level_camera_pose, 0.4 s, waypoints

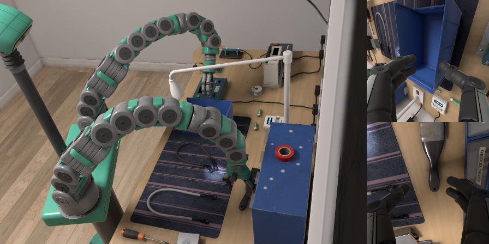R 26 1229 953, 0 100 0, 89 0 -45, 68, tips 0 -43 146, 12 42 147, -12 42 147. L -63 1133 1485, -18 81 -56, 24 59 77, 42, tips 0 30 145, 12 -29 146, -12 -29 146. Camera 1304, -11 66 75, 99 16 0
R507807488500600500589500455068t500500500i500500500m500500500 L484783621482581444524559577042t500500500i500500500m500500500

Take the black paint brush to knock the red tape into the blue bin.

L484787621482581444525559577042
